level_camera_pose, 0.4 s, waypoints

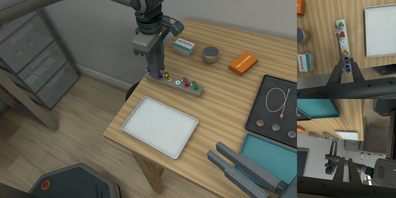R 73 422 158, -63 21 75, -77 0 -64, 14. L -49 522 485, -1 100 0, -51 0 -86, 28. Camera 572, -12 81 58, 99 15 0
R518606289437521575423500436014 L488631371499600500449500414028

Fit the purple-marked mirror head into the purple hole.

L488608371
